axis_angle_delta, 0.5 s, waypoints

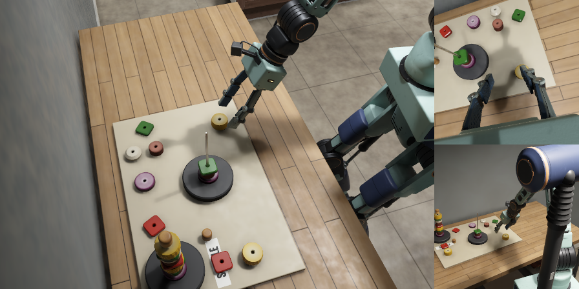R 558 36 115, 49 9 -87, 18 -98 0, 66. Base. Camera 660 651 844, -6 -57 -82, -99 11 0

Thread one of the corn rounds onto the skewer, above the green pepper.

position: 0.0 -4.3 -3.4; rotation: 0.44 0.73 0.53 0.4
base: 0.0 0.0 0.0
